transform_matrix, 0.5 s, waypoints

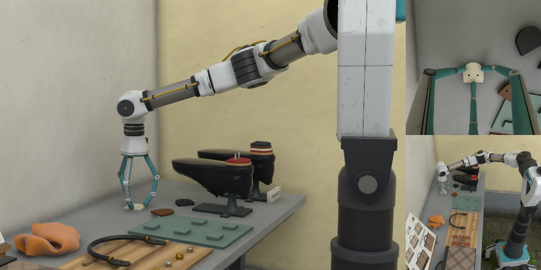R 639 -508 15, 0 0 -100, -86 51 0, 43, tips 0 -27 199, 24 14 198, -25 15 199. Base. Camera 31 1090 477, 24 -96 -15, -97 -24 0
matrix: -0.509 -0.860 0.004 0.639 -0.860 0.509 0.001 -0.508 -0.003 -0.003 -1.000 0.015; gripper: 0.043; thumb: 0.000 -0.027 0.199; index: 0.024 0.014 0.198; middle: -0.025 0.015 0.199
base: 0.000 0.000 0.000

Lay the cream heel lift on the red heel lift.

matrix: -0.601 -0.799 0.000 0.633 -0.799 0.601 0.004 -0.507 -0.003 0.002 -1.000 0.049; gripper: 0.028; thumb: 0.000 -0.012 0.195; index: 0.006 0.003 0.193; middle: -0.006 0.004 0.193
